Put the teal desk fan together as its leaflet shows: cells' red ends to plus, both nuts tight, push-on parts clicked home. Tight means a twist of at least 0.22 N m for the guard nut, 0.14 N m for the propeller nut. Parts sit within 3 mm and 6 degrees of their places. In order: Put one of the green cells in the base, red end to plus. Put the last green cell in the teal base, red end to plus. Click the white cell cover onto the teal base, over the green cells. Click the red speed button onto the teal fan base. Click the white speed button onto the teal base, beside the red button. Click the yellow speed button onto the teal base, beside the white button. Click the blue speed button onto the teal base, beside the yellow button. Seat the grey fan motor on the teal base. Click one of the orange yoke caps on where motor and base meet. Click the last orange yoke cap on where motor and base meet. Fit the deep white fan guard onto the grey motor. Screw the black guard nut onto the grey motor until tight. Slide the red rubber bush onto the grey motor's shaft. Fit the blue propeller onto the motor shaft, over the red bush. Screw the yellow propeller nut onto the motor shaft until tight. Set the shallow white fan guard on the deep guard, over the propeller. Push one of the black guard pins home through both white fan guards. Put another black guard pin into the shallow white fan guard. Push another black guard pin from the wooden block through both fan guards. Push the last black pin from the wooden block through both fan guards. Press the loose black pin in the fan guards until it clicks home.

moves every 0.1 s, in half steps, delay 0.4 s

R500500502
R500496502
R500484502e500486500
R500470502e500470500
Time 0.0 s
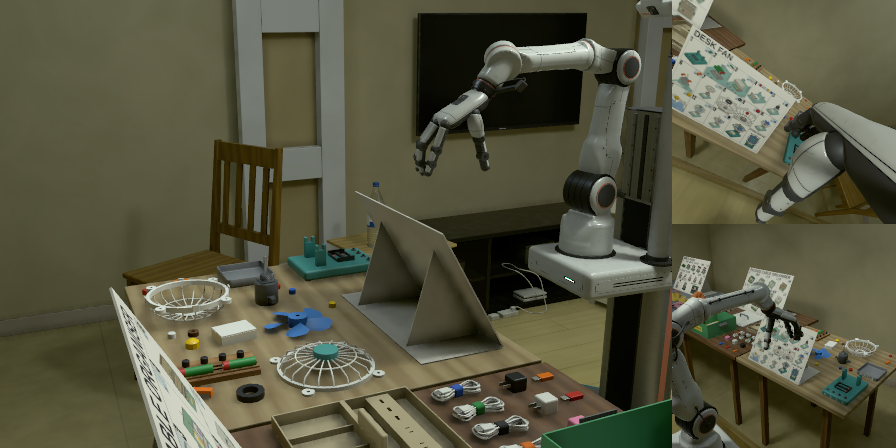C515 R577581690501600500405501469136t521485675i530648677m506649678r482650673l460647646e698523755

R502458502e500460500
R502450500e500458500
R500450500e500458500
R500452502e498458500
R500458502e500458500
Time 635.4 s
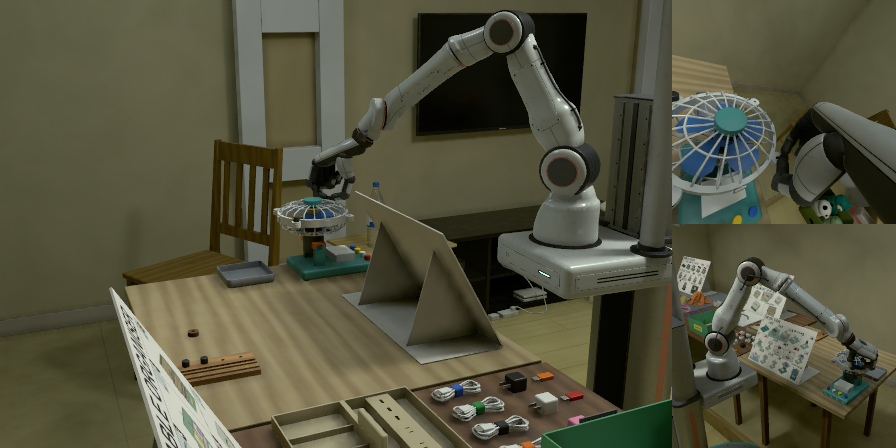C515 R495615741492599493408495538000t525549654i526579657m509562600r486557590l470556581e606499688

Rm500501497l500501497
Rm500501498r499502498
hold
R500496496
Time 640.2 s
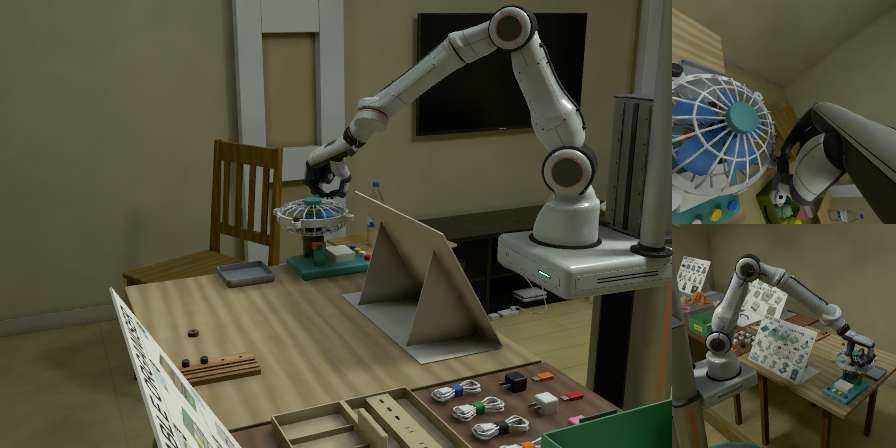C515 R494612740503596528407493537000t524549654i526579657m509563592r486560582l469559574e606497679

R500498498508500497500
R502498498508500497500
R502498498508500497500
R500498498508500499500
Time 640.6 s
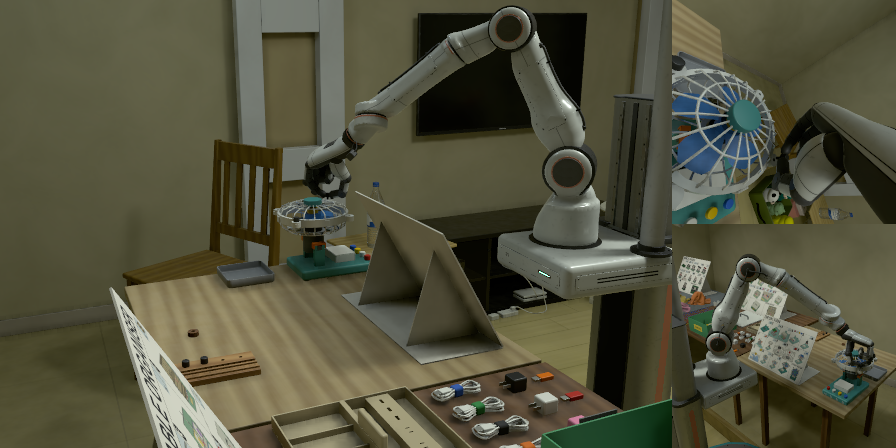C515 R494612740505594533408492537000t524549654i526579657m509563592r486560582l469559574e605497678

R502498498508500499500
R502498498506500498500
hold
hold
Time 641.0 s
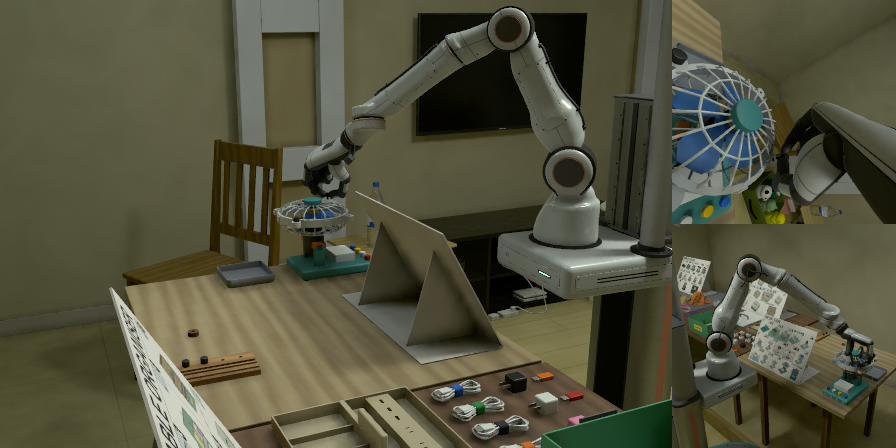C515 R494611740508591540407492537000t524549654i526579657m509563592r486560582l469559574e604497677

hold
hold
hold
hold
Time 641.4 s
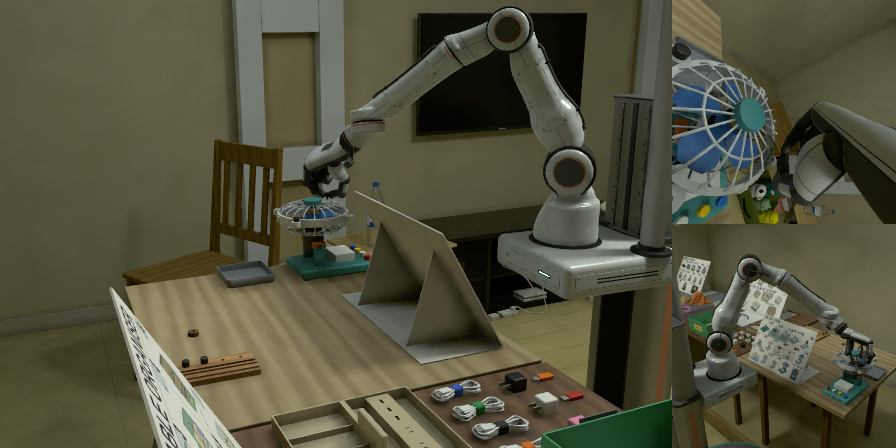C515 R494611740509590543407492537000t524549654i526579657m509563592r486560582l469559574e604497677

hold
R504498500
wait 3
R504500498
R504502498
R504504498
R506504496
R506504496
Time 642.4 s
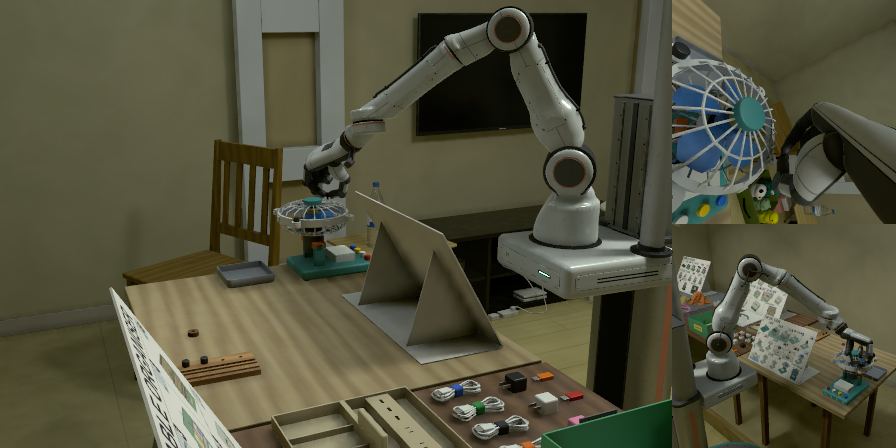C515 R494611740509590543407492537000t524549654i526579657m509563592r486560582l469559574e604497677

R504502498
R502504500
hold
R502500500
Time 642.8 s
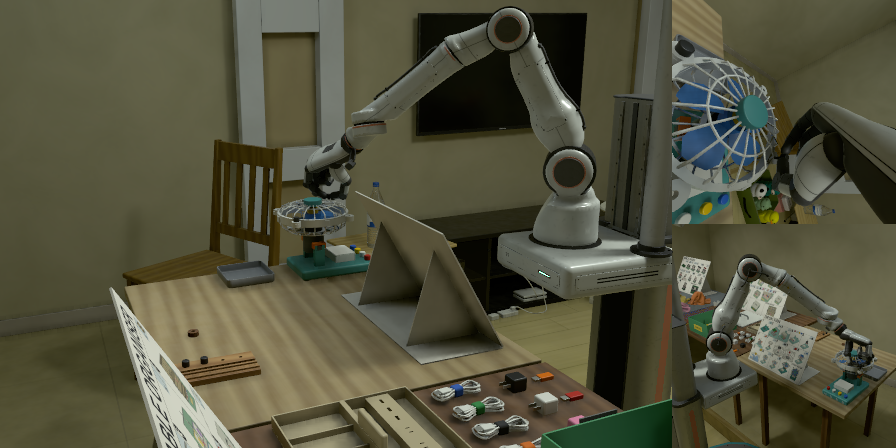C515 R495612739509590543407492537000t524549654i526579657m509563592r486560582l469559574e604497676

Rt502504498i501496499m500500499r500501499
hold
hold
hold
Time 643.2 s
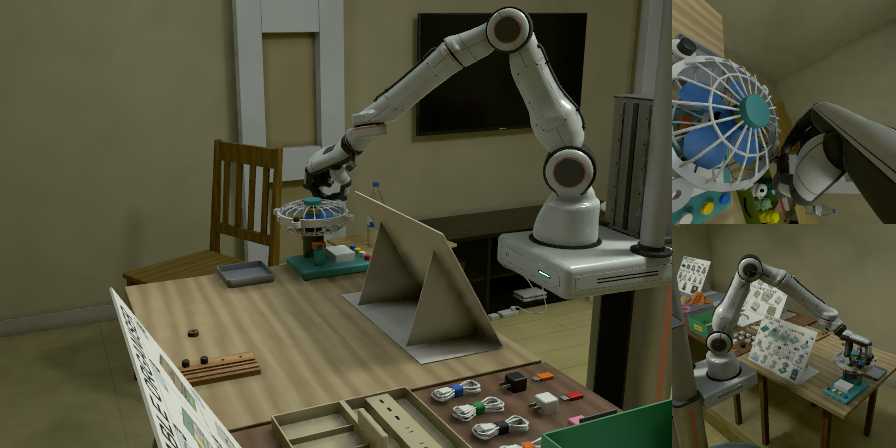C515 R495613740509590543407492537000t524549654i526579657m509563592r486560582l469559574e604497677

R502500498t501507498i501494497m500500501
R502502498t501511496i501490495
Rt502511495i502489494m500500499r500500499
R500504500t502512495i502488494m500501498r500501498l500501499
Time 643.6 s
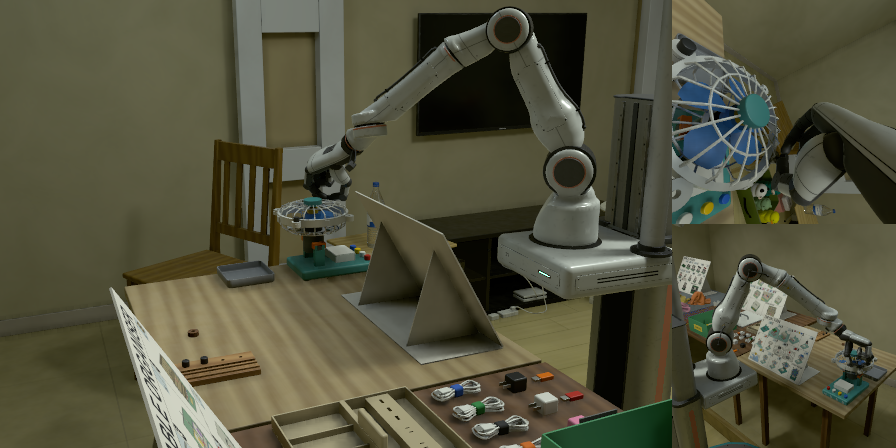C515 R495613740509590543407492537000t525550654i526579657m509563591r486560582l469559574e604497677

hold
R500506500m500501499
Rm500500499
R502508498
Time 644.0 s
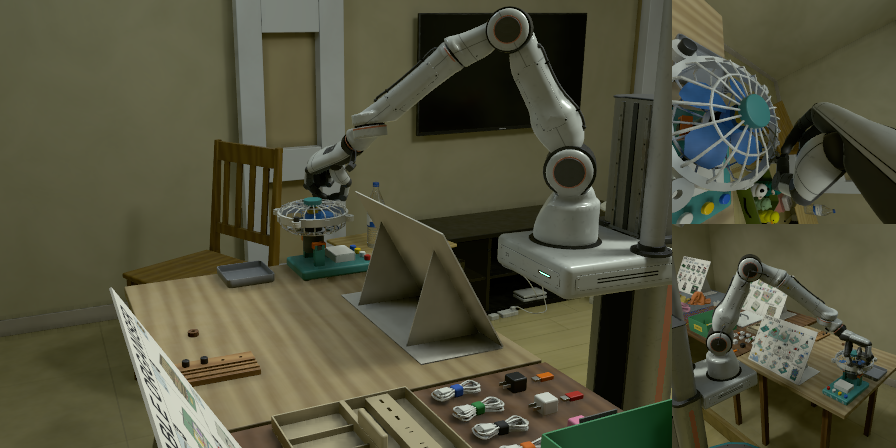C515 R495613739509590543407492537000t524550654i526579657m509563591r486560581l469559574e603497677

hold
hold
hold
hold
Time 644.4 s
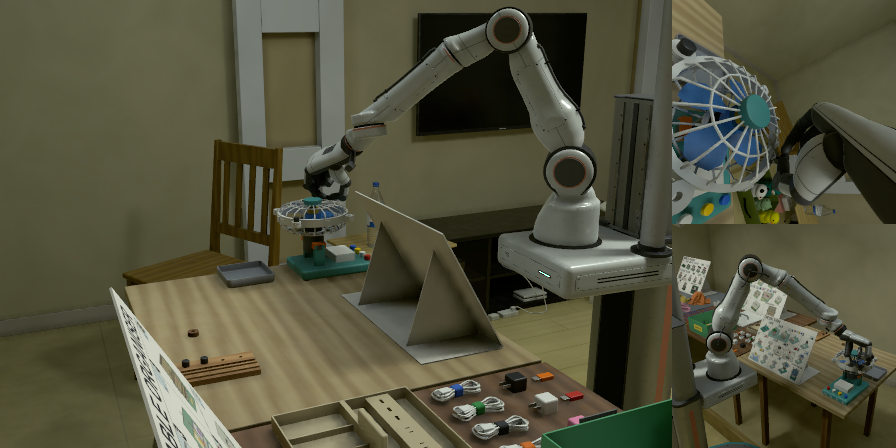C515 R495614739509590543407491537000t524550654i526579657m509564589r486561580l469560573e603498677

hold
R502504500
R502502500
R502500500
R502498502
R502498502
